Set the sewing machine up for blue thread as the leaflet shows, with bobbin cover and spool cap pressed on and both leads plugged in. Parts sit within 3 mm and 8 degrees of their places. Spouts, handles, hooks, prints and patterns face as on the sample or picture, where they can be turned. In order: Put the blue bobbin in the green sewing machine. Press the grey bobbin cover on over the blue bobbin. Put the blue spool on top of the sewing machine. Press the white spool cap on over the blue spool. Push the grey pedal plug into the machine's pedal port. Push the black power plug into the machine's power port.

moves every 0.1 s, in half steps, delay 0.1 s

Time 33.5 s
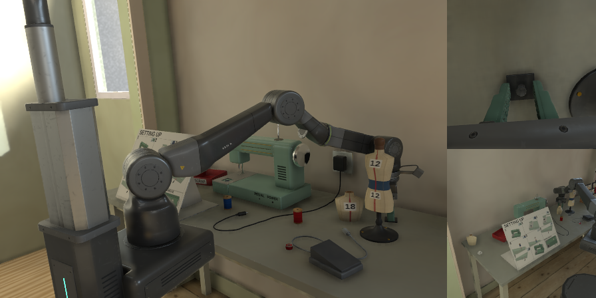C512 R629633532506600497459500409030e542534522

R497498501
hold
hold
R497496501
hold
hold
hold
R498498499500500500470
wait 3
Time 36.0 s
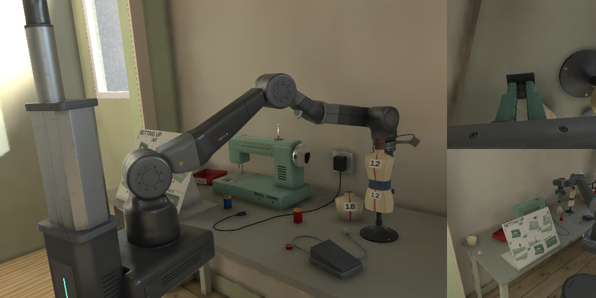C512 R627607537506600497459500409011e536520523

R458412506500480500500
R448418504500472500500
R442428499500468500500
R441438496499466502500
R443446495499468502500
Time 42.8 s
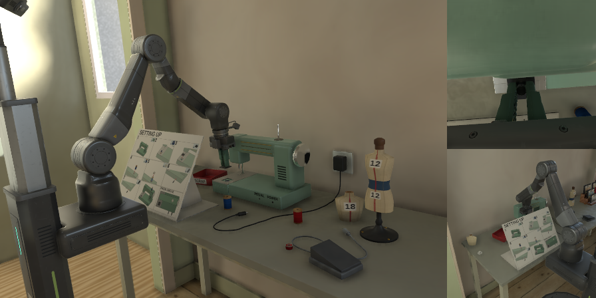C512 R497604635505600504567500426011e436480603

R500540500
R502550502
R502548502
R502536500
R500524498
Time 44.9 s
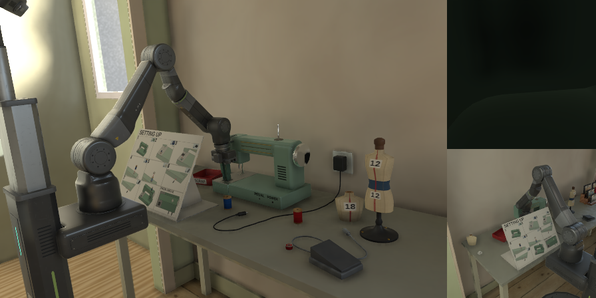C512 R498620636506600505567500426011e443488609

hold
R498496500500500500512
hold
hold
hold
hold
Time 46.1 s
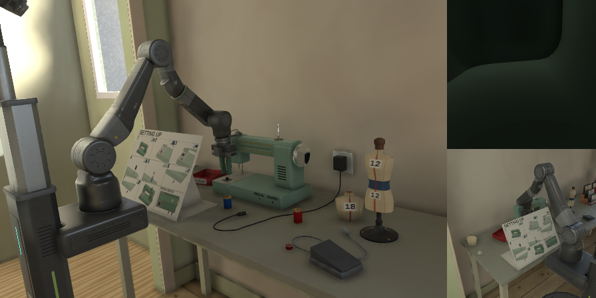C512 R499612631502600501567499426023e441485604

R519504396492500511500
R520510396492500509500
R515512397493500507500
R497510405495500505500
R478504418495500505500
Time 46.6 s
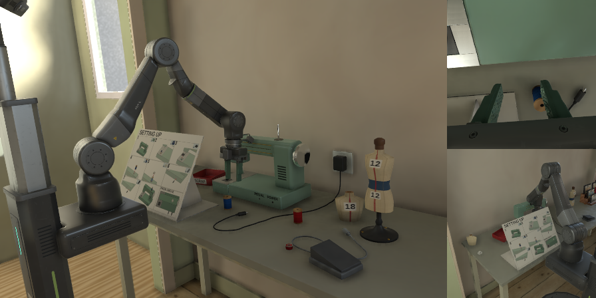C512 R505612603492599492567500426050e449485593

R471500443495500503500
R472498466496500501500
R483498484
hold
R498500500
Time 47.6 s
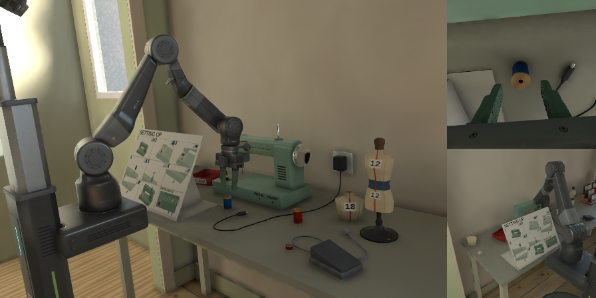C512 R499616588489599489567500426050e449483588

R493534494
R493528496
R495522497
R495522497
R495520497
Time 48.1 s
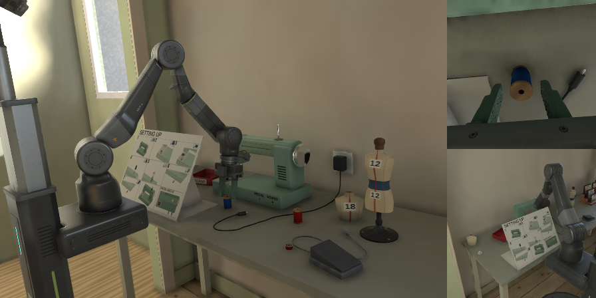C512 R497624587489599489567500426050e454488589

R496510499
R498502500
hold
hold
R498498500500500500496
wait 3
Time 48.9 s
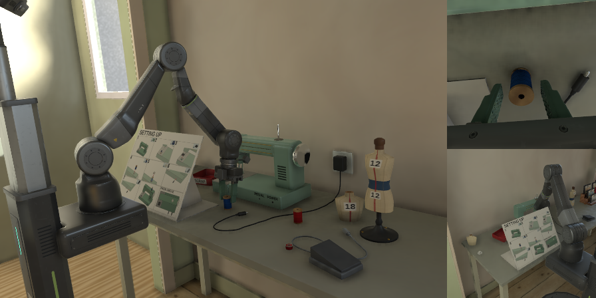C512 R497626587489599489567500426046e456489590

R498498500500500500496
hold
R498500500500500500496
hold
R498498500500500500496
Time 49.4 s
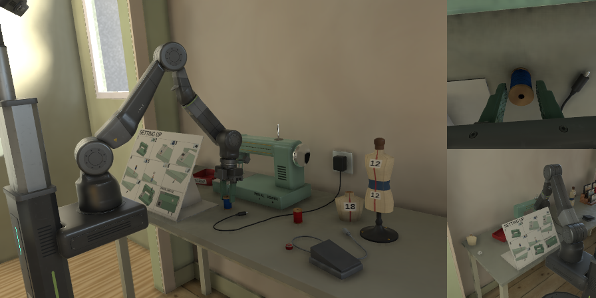C512 R497627587488599489567500426038e456489590

hold
R498498500500500500496
hold
R498500502500500500496
hold
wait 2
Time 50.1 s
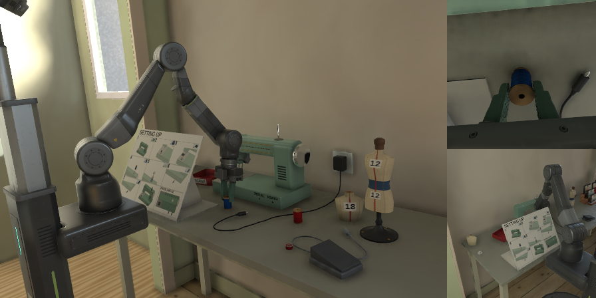C512 R497626587488599489567500426031e456489590

R504474503500498500500
R511446506500494500500
R522422511500482500500
R534412515500470500500
R541408517500466500500
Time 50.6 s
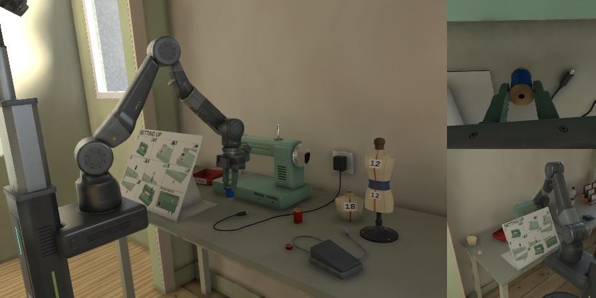C512 R501614589489599488574500433031e451484588

R541408517500464500500
R543408517500464500500
R546410516500464500500
R548410516500464500500
R549412518500464500500
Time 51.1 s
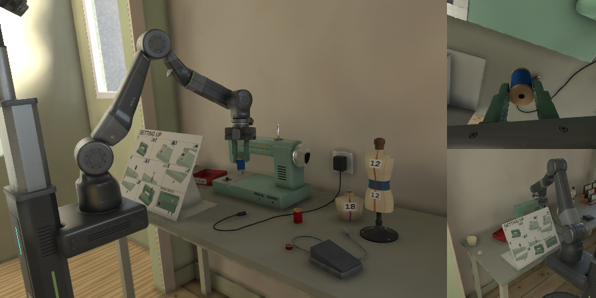C512 R514589594494599485593500463031e443478586

R553412521500464500500
R557414522500466498500
R561418523500466498500
R563420523500466500500
R565420524500468500500
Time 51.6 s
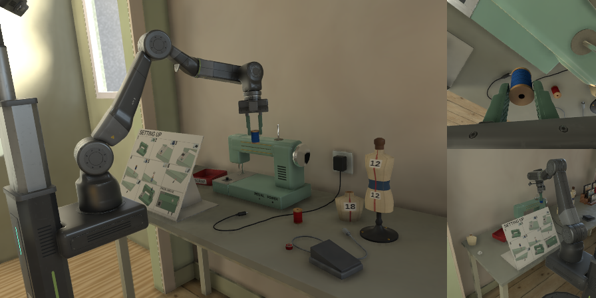C512 R530565600499599484600500496031e444479586

R564422526500468500500
R564436526500472500500
R564452527500480498500
R552474523500490498500
R535490517
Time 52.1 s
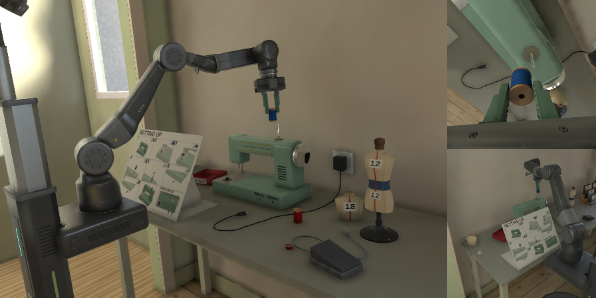C512 R548548607503599484598500521031e456490592

R517498508
hold
R496498499500498500500
hold
hold
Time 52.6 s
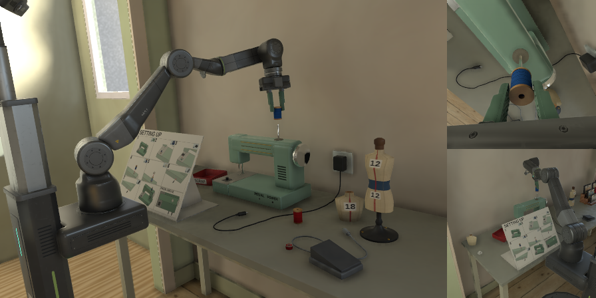C512 R552547608503599484598500522031e461496594

hold
hold
R496498501
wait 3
R496510499
R496524499
R496526499
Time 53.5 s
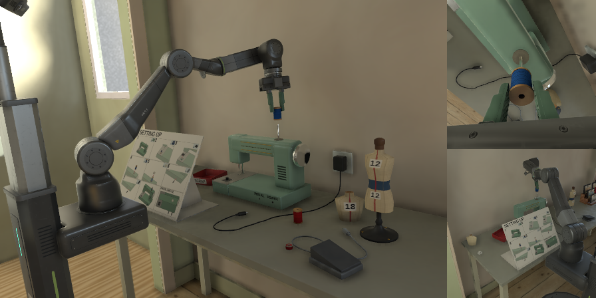C512 R552549609503599484598500522031e460495594

R496522501
R498530502
R498544500
R498552500
R496548499
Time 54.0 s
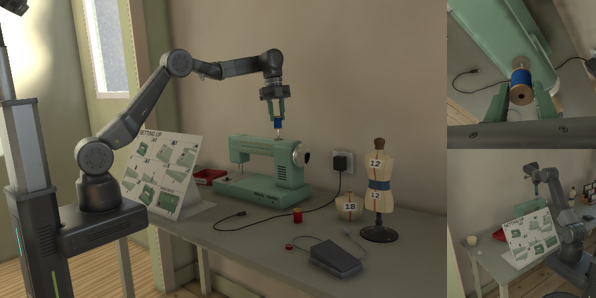C512 R552558609503599484598500522031e460495594

R496536499
R498522502
R498510502
hold
R496498499
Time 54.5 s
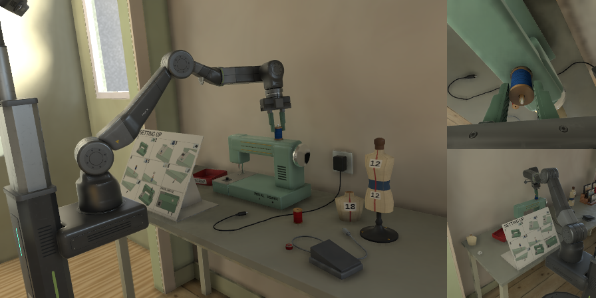C512 R552567609503599484598500522031e461496594

hold
R496498499500500500516
hold
hold
hold
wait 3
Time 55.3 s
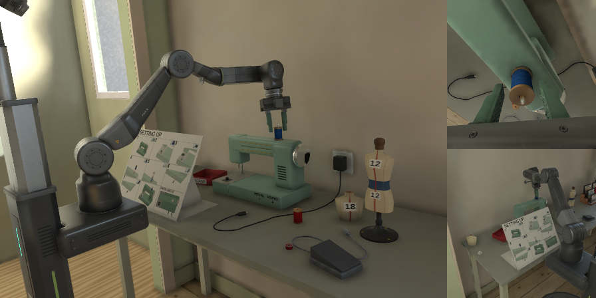C512 R551567609503599484598500522047e461496594

hold
R497472505
R494446511
R476436526
R454442544500500498496
R434466560
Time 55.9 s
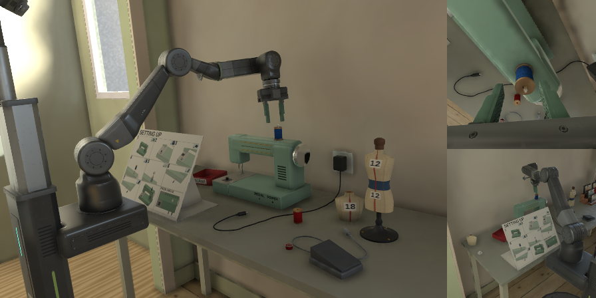C512 R549557613504599485598500522047e459494595

R423492566
R418508569
R416512568502500502496
R416518568504500503500
R419524565504502501496
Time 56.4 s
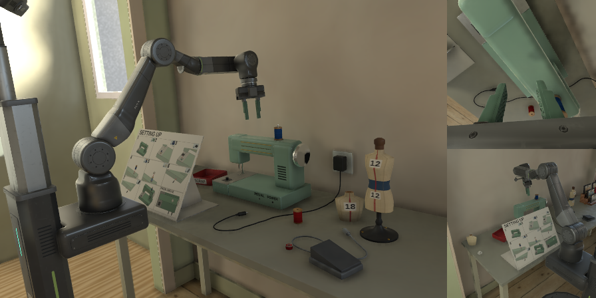C512 R527556631503599485598500522039e444484600

R422528563506500501500
R422532563508500502500
R422536563508500502500
R422538563508500502500
R422536563508500502500
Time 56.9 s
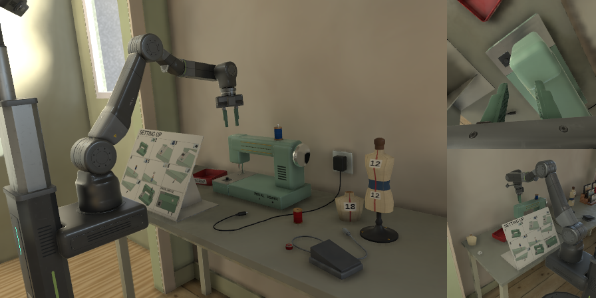C512 R506566650503600491598500521035e433479604

R422536561508500502497
R422538561507500504497
R422540561505500503500
R424540560506500501500
R424540560
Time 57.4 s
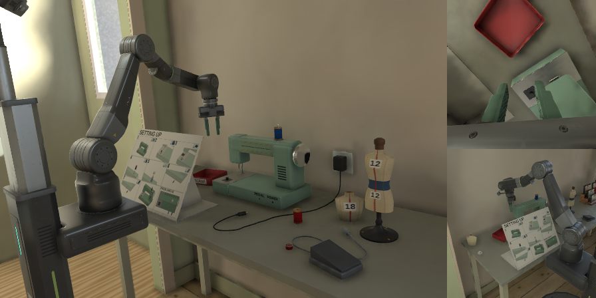C512 R484577667501600496598500521033e424479611

R424542560504500501500
R424544560504500501500
R425544558
R425544558502500500500
R427546558
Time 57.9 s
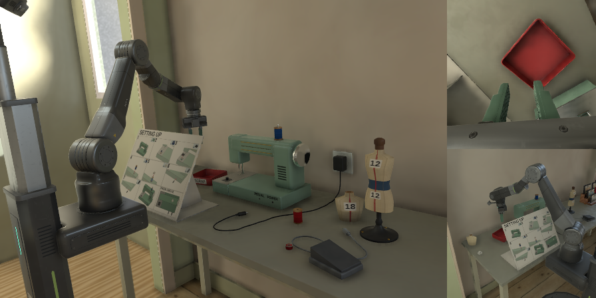C512 R463589684501600499598500521032e416482620

R427548558
R427546558
R427546558
R427546558
R427546556
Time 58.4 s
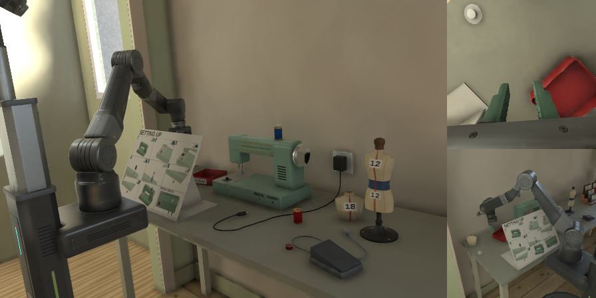C512 R443603701501600499598500521032e408490633

R427546556
R427546556
R429544555
R437540550
R453530537
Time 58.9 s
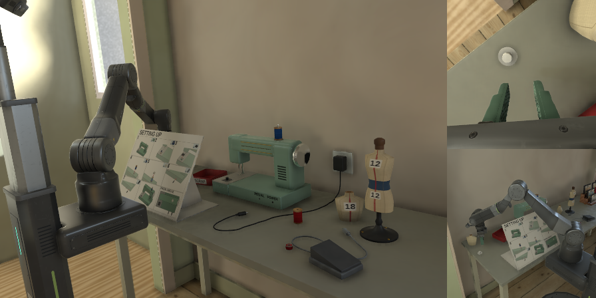C512 R423616717501600499598500521032e398502646

R471518523
R486506509
hold
hold
hold
hold
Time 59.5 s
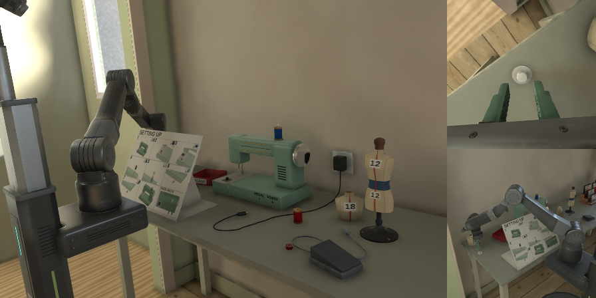C512 R417620722500600499598500521032e394508650

R501498496
R503498495
hold
R501498496
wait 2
R500520498
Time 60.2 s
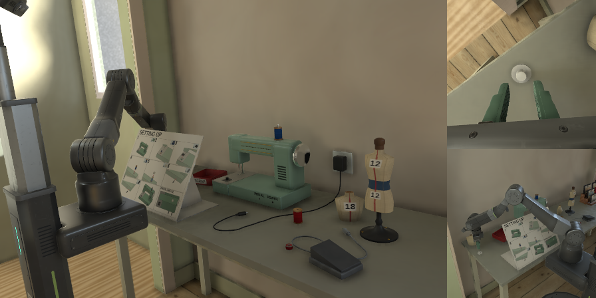C512 R418620722500600499598500521032e395507650

R501544496502500500500
R501548496
R501538496
R499530496
R498524498
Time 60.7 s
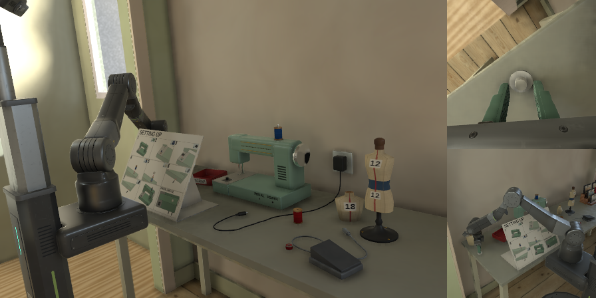C512 R418629721500600500598500521032e395512653

R500512498
R500502498
hold
hold
R500498498500500500468
hold
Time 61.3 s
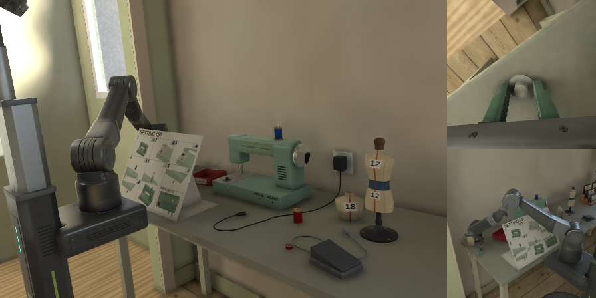C512 R418633721500600500598500521032e395514654

hold
hold
hold
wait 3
R503474496
R508450489
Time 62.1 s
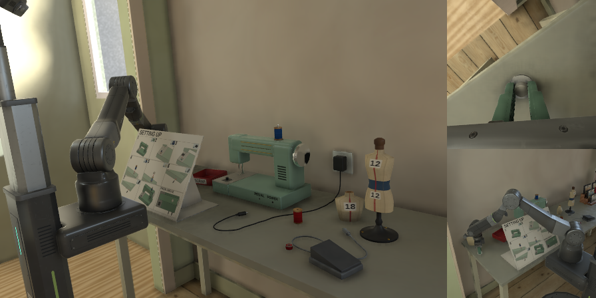C512 R418633721500600500598500521016e395514654

R531440468
R554442446
R564442436
R566444436
R566444436
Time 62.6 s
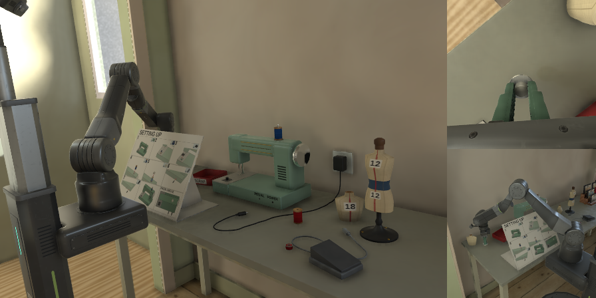C512 R430617710500600500598500521016e401501645

R565446434
R565444434
R567444434
R567444434
R566446436
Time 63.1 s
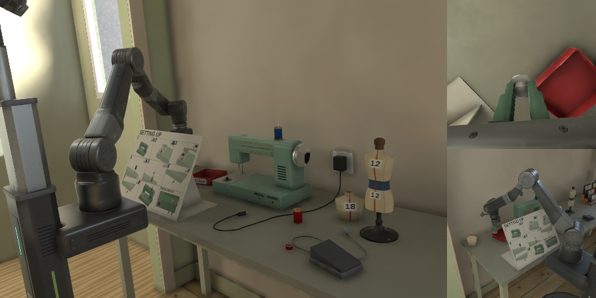C512 R449602692500600500598500521016e409488630

R564446436
R564444436
R567444434
R567446434
R566446436
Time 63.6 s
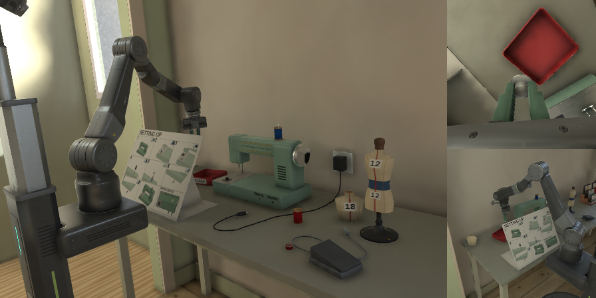C512 R467587675500600500598500521016e416479616

R566446436
R569448435
R569452435
R573454435
R575458436
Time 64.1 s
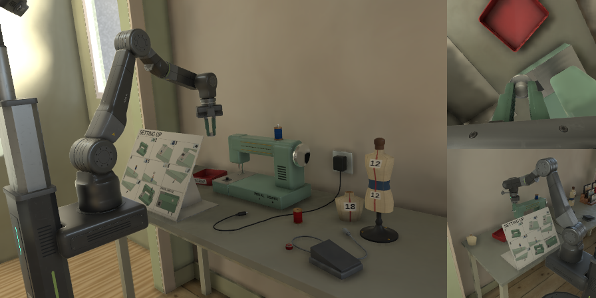C512 R486573657500600500598500521016e421474604

R577462436
R577466436
R578470437
R580474437
R580476437
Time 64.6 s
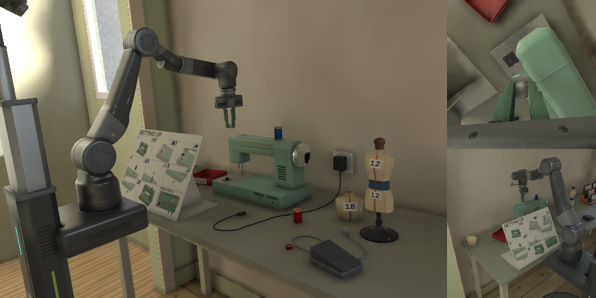C512 R508564640500600500598500521016e430475597

R582478439
R582480439
R582480437
R582480437
R582480439
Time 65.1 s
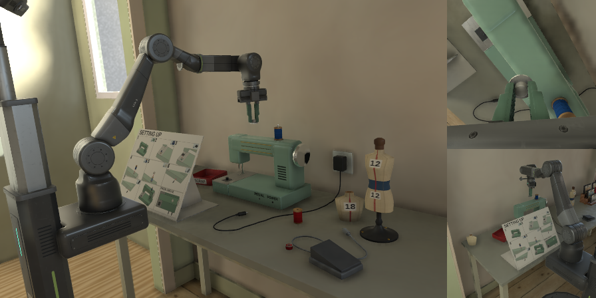C512 R532558623500600500598500521016e444481593

R577484442
R568488447
R551496460
R532500474
R513500488
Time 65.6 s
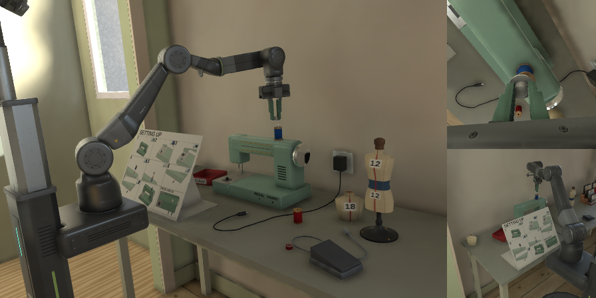C512 R551555609500600500598500521016e459492590

hold
hold
hold
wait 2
R495498503
hold
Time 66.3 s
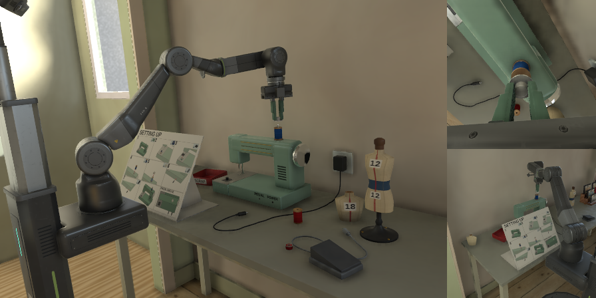C512 R552555608500600500598500521016e461494589

R496498501
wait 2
R496506501
R498516502
R498518502
R496516501
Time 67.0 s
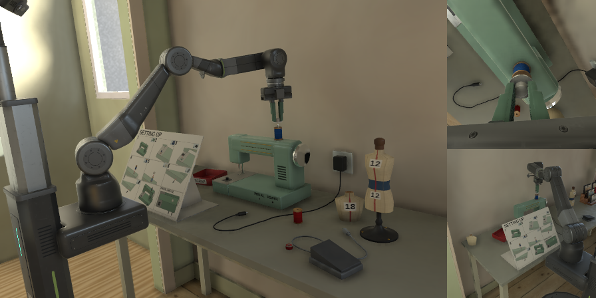C512 R552557609500600500598500521016e461494589

R496514501
R496514499
R496510501
hold
hold
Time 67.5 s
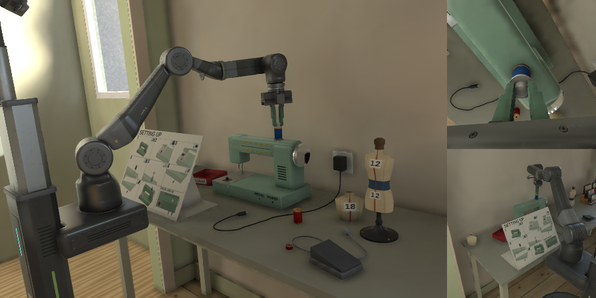C512 R552561608500600500598500521016e461494589

R496508501
R496518501
R496526501
R496536501
R496538501
R496536501
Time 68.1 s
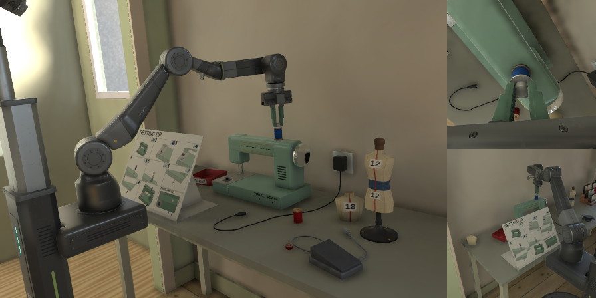C512 R552562608501600500598499521016e461494590

R496522501
R496508501
R496502501
R496496501
hold
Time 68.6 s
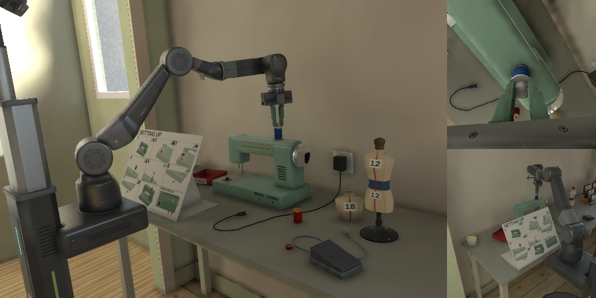C512 R552562608501600500598499521016e461494590

hold
R496496501500500500512
hold
hold
R496496501
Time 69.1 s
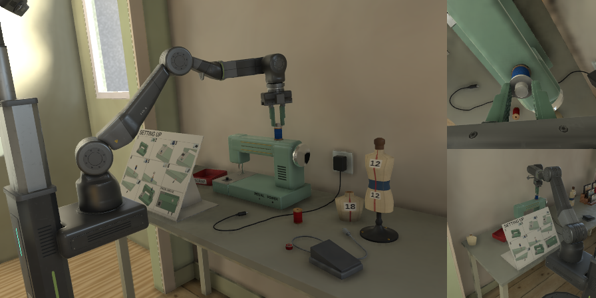C512 R552561609501600500598499521028e460494589

hold
hold
R496482497
R495468493500500500540
R492482472500502500540
R488508449500504500540
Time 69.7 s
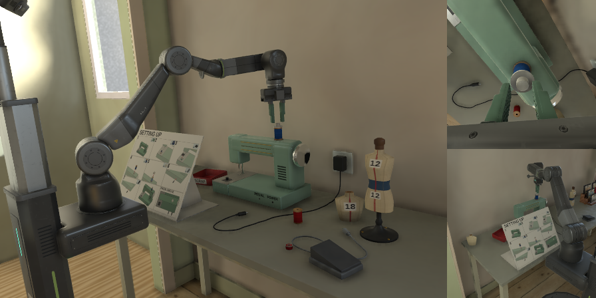C512 R551557607501600500598499521028e460493589

R484524439500502500540
R483530445500498500533
R486524458
R489516473500498500500
R493508486
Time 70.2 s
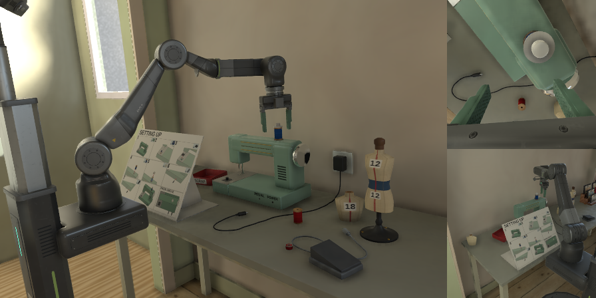C512 R548564594500600500598500521085e457488582

hold
hold
hold
B500497500
B500489500
B500477500
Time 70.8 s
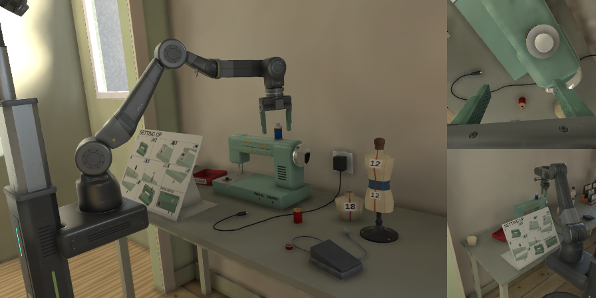C512 R548565592500600500598500521085e457488581

B500464500
B500454499
B500447499
B500442500
B500438500
